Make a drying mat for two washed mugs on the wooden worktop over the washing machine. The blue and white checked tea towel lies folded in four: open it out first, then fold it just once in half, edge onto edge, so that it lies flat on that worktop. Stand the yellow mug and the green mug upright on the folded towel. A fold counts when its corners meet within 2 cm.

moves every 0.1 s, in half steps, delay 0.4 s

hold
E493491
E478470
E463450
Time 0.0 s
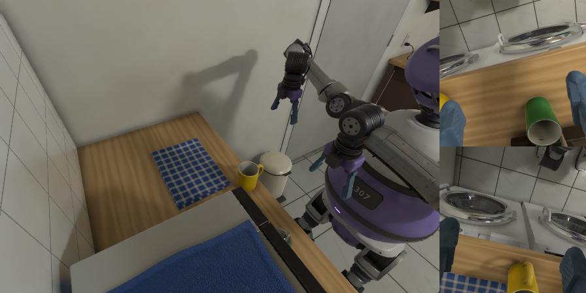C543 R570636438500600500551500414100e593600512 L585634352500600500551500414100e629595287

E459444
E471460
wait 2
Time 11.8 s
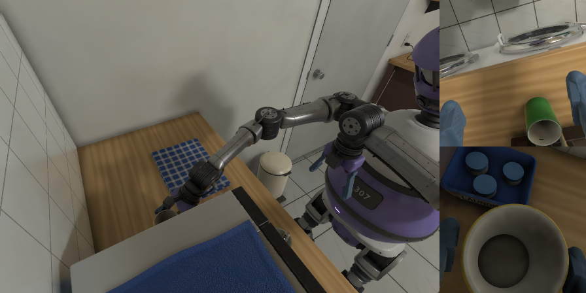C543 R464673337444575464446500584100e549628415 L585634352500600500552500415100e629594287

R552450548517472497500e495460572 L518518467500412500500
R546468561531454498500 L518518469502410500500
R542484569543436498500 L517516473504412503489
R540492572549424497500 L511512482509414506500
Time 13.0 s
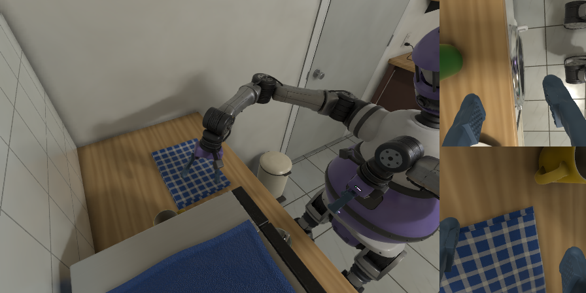C543 R491655373476595481405473486100e546612450 L591642341478597510571509570059e648589270

R545518553520408491500e510504536 L498500502510464510500
R544516549518412491500e509502530 L498500500505482505500
R540516546518418493500
R530510536513438496500 L500500500
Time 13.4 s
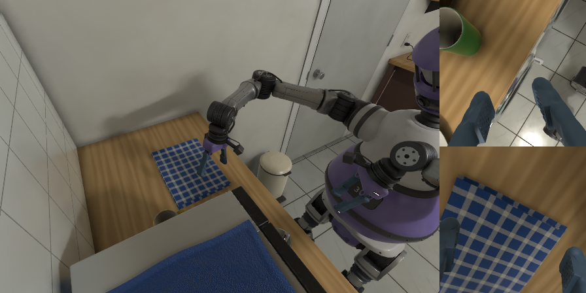C543 R501658387489599488438484423100e548613460 L590641342457590506520503598040e654584269

R520508522509460496500
R510504510505480497500
L500500500
hold
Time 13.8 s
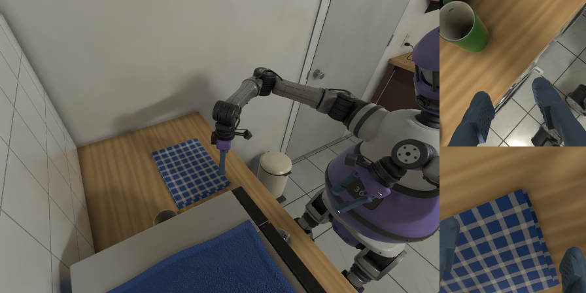C543 R510661397498600498496498400100e550614468 L590641342453588504508500600040e654582271

hold
R498512498500498500490 L500502500
R494530497500496500465 L498502500
R491552496500494500500 L496504499
R489568494500492500460
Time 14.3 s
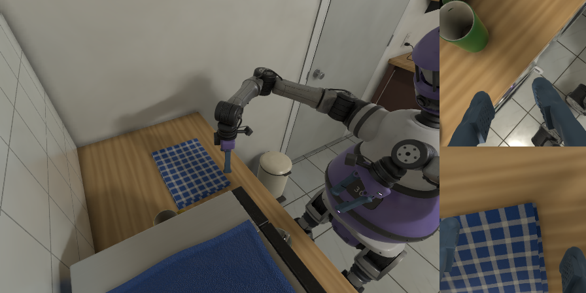C543 R512662399500600500509500400100e550614469 L590641342453588504508500600040e654582271

R489574494500492500479
R491570496500492500492
R494556497
R496542497
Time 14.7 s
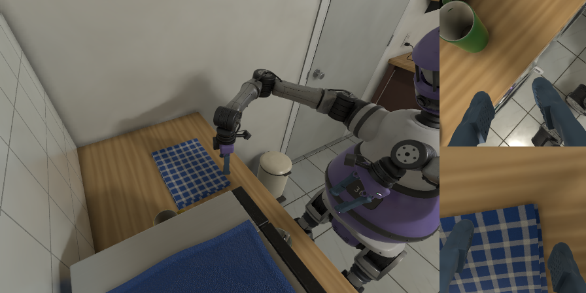C543 R511668399500600500512500401065e550617469 L589642342453588504508500600040e654582271

R498526500
R500516500
hold
R500506502500500500500
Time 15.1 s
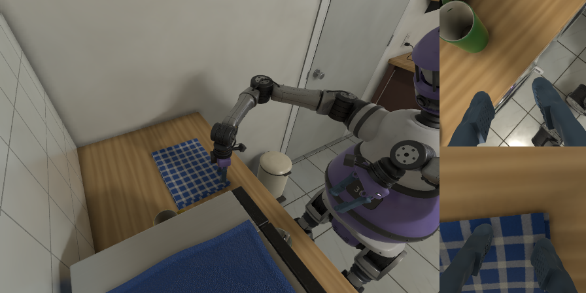C543 R509683398501600501518501402040e548623467 L589642342453588504508500600040e654582271

hold
hold
R509506496
R519506487e500494498
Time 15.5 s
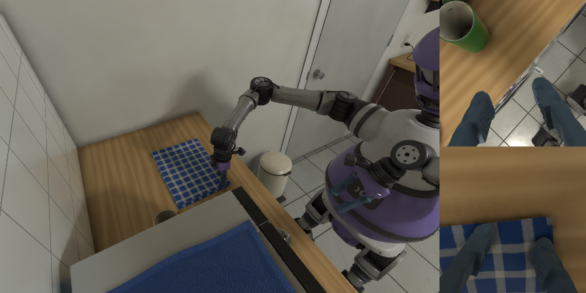C543 R509687398500600500518500402040e548624467 L590642342453588504508500600040e654582271

R533506476e498494491
R543506467e496498487
R550506462e495498483
R552506459
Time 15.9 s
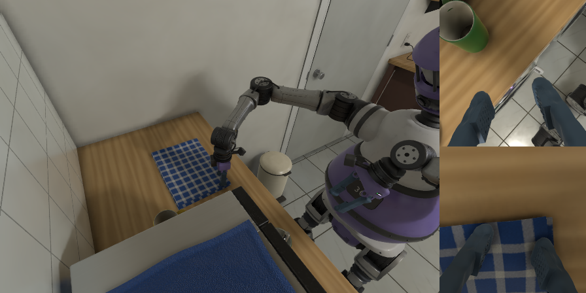C543 R509687397500600500518500402040e548624467 L589642342453588504508500600040e654582271

R555506457
R555504457
R554504459
R554504459
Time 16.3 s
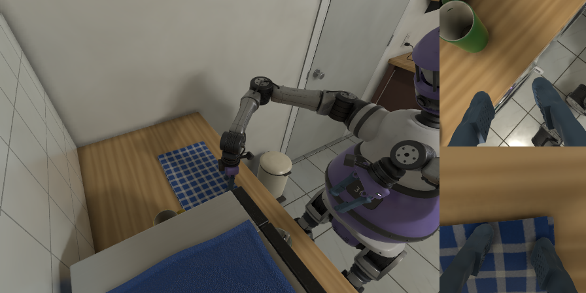C543 R517687391500600500517500402040e548623465 L589642342453588504508500600040e654582271

R552504461
R547504464
R536504472
R524504482
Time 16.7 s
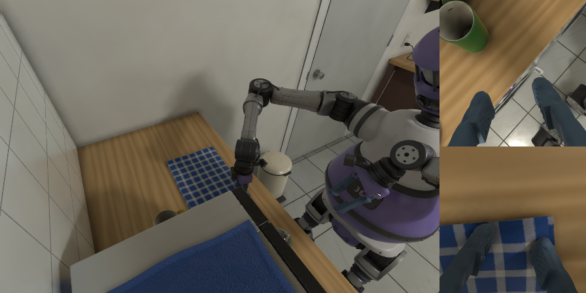C543 R529687382500600500517500402040e546623459 L589642342453588504508500600040e654582271

R514504490
hold
hold
hold
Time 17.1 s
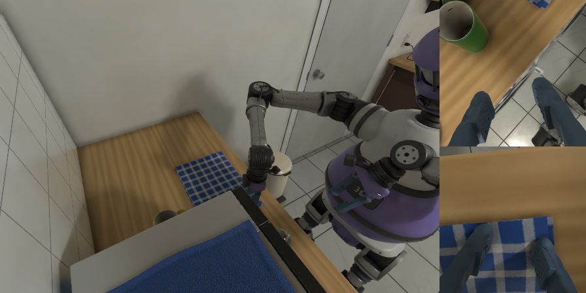C543 R538687374500600500517500402040e545623453 L589642342453588504508500600040e654582271

R502506500500498500490
R504508501500498500490
R502506500502500500490
R500506500502500498500
R502508500
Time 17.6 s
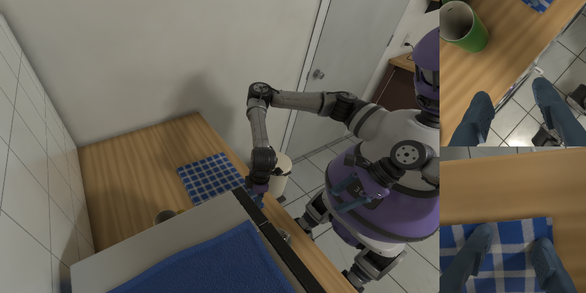C543 R540687373500600500518500402040e545623452 L589642342453588504508500600040e654582271

hold
hold
R500506502502500500490
R500506502502500500490
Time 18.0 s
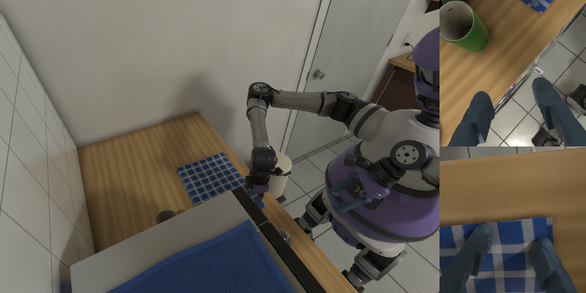C543 R540687373500600500518500402040e545623452 L590642342453588504508500600040e654582271

R500506502502500500490
R500504502502500500490
R500504502502500500495
R500504502500500500495
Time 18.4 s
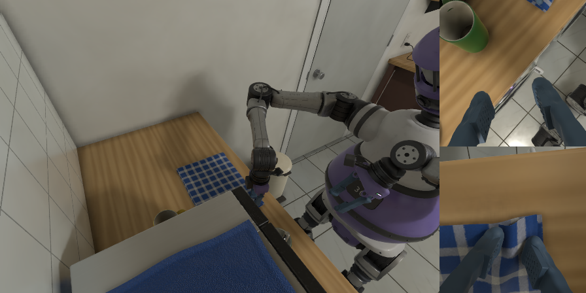C543 R540687373500600499518499402020e545623452 L589642342453588504508500600040e654582271

hold
hold
R498492502502502500500
R497480506502508500500
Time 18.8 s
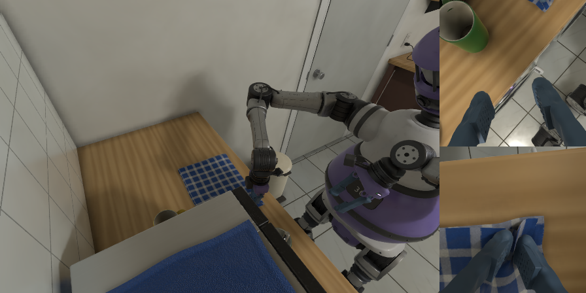C543 R540687373500600500518500402003e545623452 L589642342453588504508500600040e654582271

R495464507500514500500
R492454509500516500500
R492460509500514498500e503476507
R495472507500510500500
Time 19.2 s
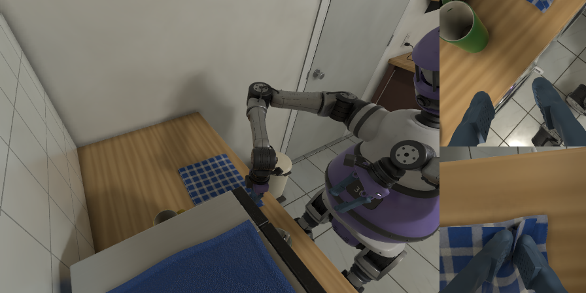C543 R540686373500600500516500401003e545623452 L589642342453588504508500600040e654582271

R498486502
R500496500
hold
hold
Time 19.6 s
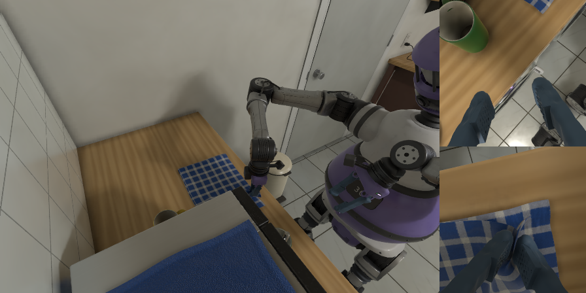C543 R538677375500600500505500400003e546619454 L589642342453588504508500600040e654582271

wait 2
R497486504500508500500
R492470511500516500500
R484448519500528500500 L497502504
R476434530498538500500 L493504507e494492509
R465434546497546504500 L479510516
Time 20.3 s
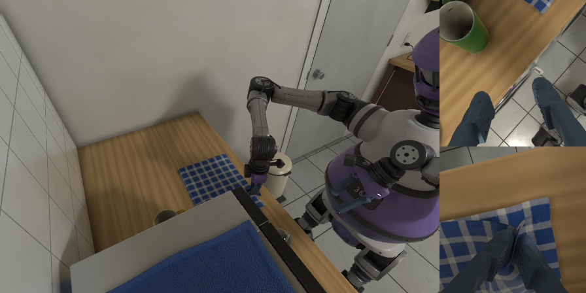C543 R538676375500600500504500400003e546618455 L589642342453588504508500600040e654582271

R458440561497552508500 L467516526
R452446573494554509500 L455522536
R449450578494554509500 L448524541
R449452580496556509500 L447524543
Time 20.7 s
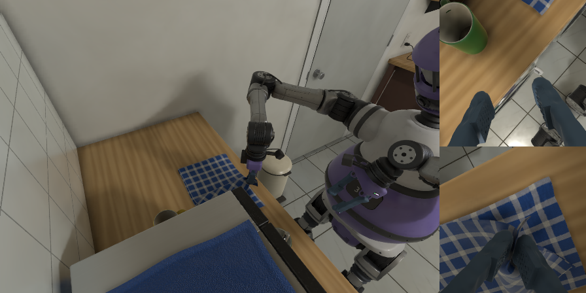C543 R534664381499600499480499402003e547614459 L588642343453588504508500600040e653582272

R449452580496558511500e525488549 L448524541
R449450580496556511500e526486545 L448524541
R448452582494556511500 L448524541500500502503
R446458582494558511500 L450526540500500502503
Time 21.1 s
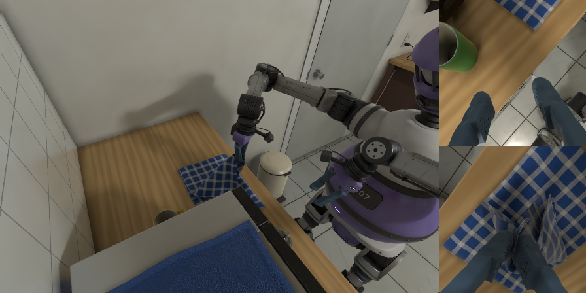C543 R523652397492600497441493419003e552611472 L578647351454589504508500600040e643583279

R446464582492558511500 L453532534502500500508
R446476582490558512500 L457536523
R446484582487558514500 L462538517500500502507
R446488582485558514500 L465540516
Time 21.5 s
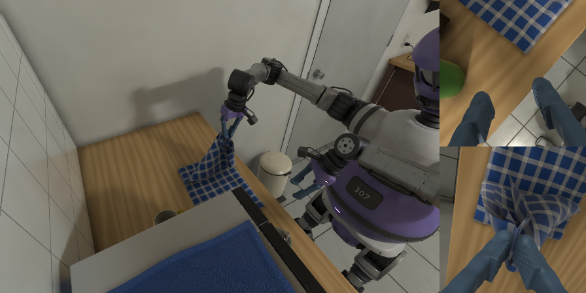C543 R511641416482598498413483453003e558609483 L566653361454589503508501600040e632586290

R448490582486558512500 L463542514500500502507
R449492580486558512500 L463542514e479526527
R449492576486554512500 L467540512e481524527
R462492560490542510500 L476530510e487520518
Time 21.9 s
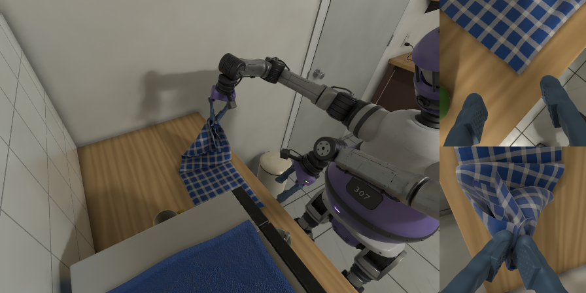C543 R499636434473596499404473498003e562611491 L556661366453588504508500600055e624592297

R477494538495528507500 L483518505
R489496518497514504500 L491508502
L498502502500500500503
hold
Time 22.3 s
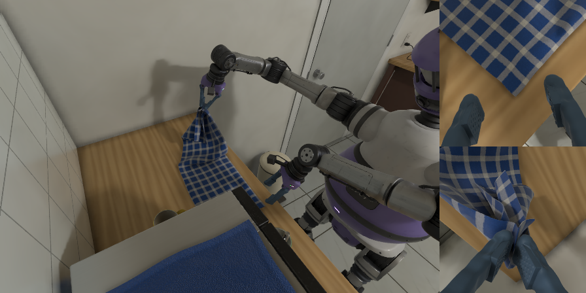C543 R488634451465594502415468541003e565614495 L549670369453588503508501600063e619599303

hold
hold
hold
hold
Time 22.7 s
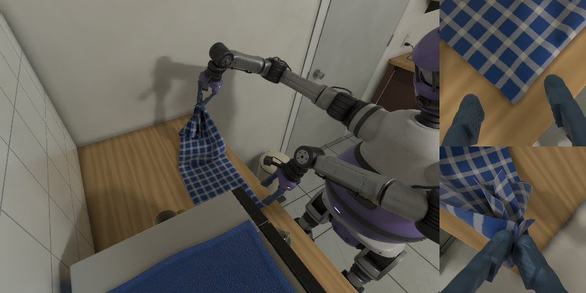C543 R486633455463593503420467549003e566614496 L547672370453588503508501600063e618601305

hold
hold
hold
hold
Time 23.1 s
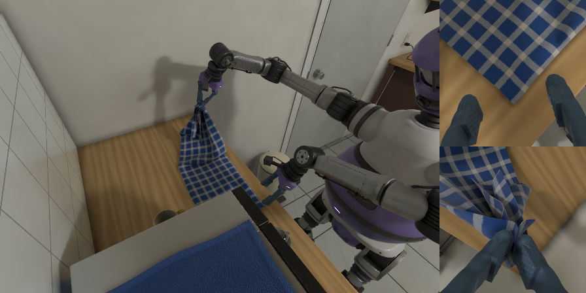C543 R486633455463593503420466549003e566614496 L547672370453588503508500600066e618601305

hold
hold
hold
hold
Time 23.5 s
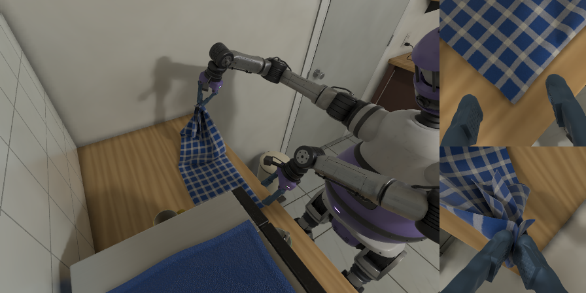C543 R486633455463593503420466549003e566614496 L547672370453588503508500600066e618601305

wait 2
L494508499500498498495
L486516499500498498483
L475526504500496498500
L467536504501494496477
L469540502
L476538500500496498500
R500500500 L488532500
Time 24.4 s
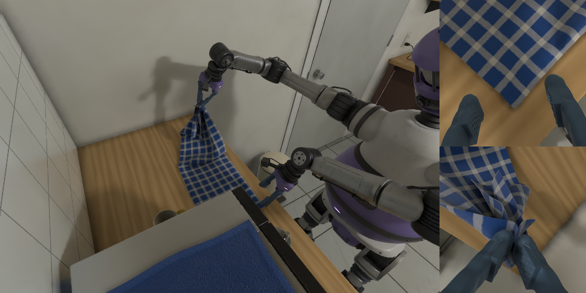C543 R486633455463593503420466549003e566614496 L545674370454589503507500600056e617602306

L496526501
L498518502
L500512500
hold
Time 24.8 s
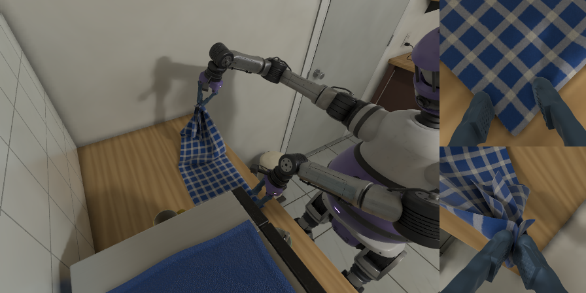C543 R486633455463593503420466549003e566614496 L539683370456590502503500600041e614610311

hold
L500504500
hold
L500504500500500500490
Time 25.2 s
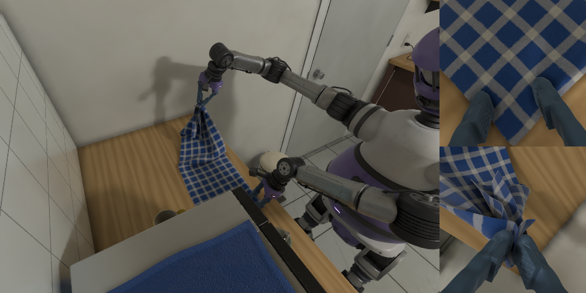C543 R486633455463593503420466549003e566614496 L538686370456590502503500600041e613612312

L498506500500500500490
L498508500500500500490
L500508500500500498490
L502506500500500498490
L502506500500500500490
L500506502500500500490
L500506502500500498490
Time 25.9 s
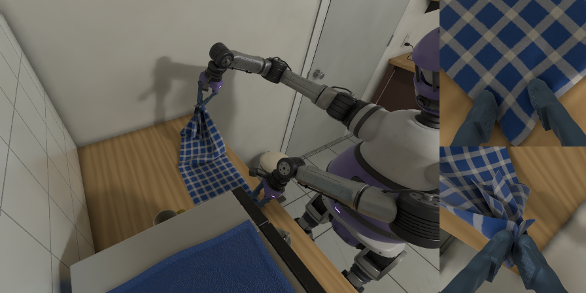C543 R486633455463593503420466549003e566614496 L538687370456590501503500600031e613612312

L502504500502500498495
L502504500502500500495
L502502500
hold
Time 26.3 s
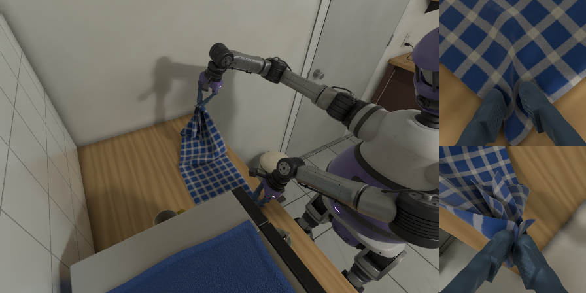C543 R486633455463593503420466549003e566614496 L538687370456590501503501600011e613612313

hold
R486494508495508505500 L498496498
R470488517490520510500 L494488497
R448480529485536517500 L487474494
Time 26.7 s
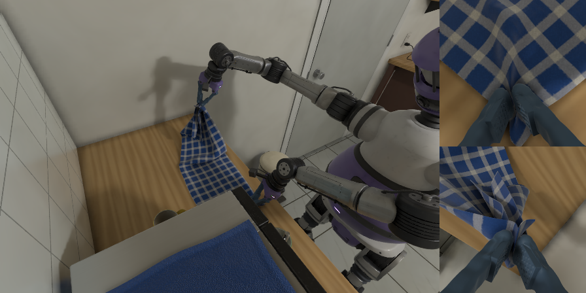C543 R486633455463593503420466549003e566614496 L538687370456590501503500600002e613613312

R430472540477548524500e495488493 L485464491
R419468544472556529500 L482460489
R414468545472558531500 L480456488
R409480532470554529500 L472456485500500502500
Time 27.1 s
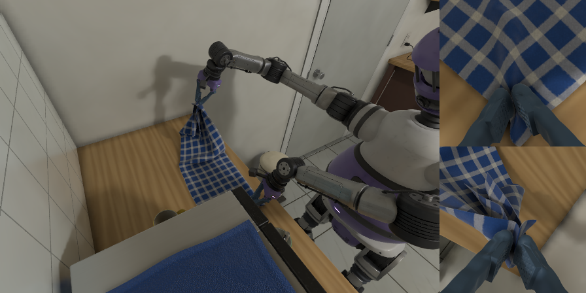C543 R483632457460592502425466556003e566614496 L538686370456590501503500600002e613612312

R406492513466548530500 L465456479499500504500
R403506496466542530500 L460456476501500506500
R407518487466536528500 L458458476501500508500
R427526489471528525500 L463466479501500508500
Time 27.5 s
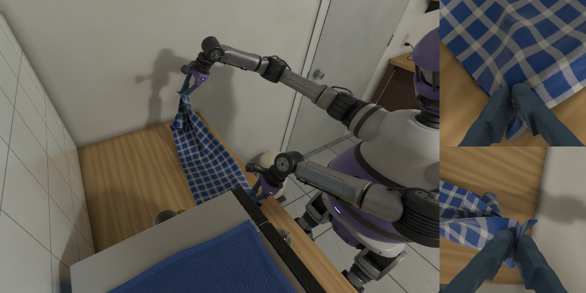C543 R465626466444583505461468586003e564612493 L534677368456590501503500600002e614609312

R455530500478522520500 L474476487
R491536515488514512500 L489490494499500504500
R519542528495506505500 L502502500
R536548535498500500500 L511510506500500500500
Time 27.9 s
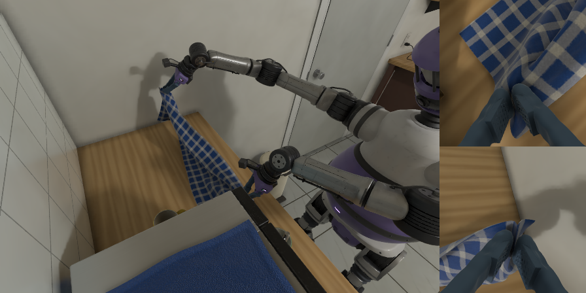C543 R445627467430571506497489599003e557612483 L525667362452588502503500600002e614608312

R542554536499498496500 L519516510
R548564539499500492500 L526522515498500498500
R551570542498500487500 L529526518499500496500
R553576542499500486500 L533528520501500496500
